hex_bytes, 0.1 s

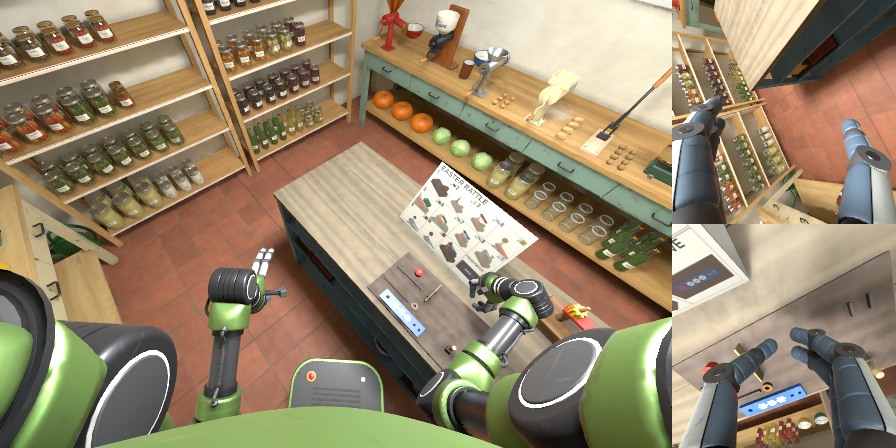R 474 871 256, 1 100 -1, 29 -2 -96, 14, tips 0 -16 146, 12 15 146, -12 15 146. L -202 717 281, 4 72 69, -4 69 -72, 126, tips 0 75 145, 12 -74 147, -12 -74 147. Base. Camera 988, 0 84 54, 100 0 0

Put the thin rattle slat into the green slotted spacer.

7217038648028066D8E34800800800800800800800800800800800800800800800000800800800800800800800800800800800800
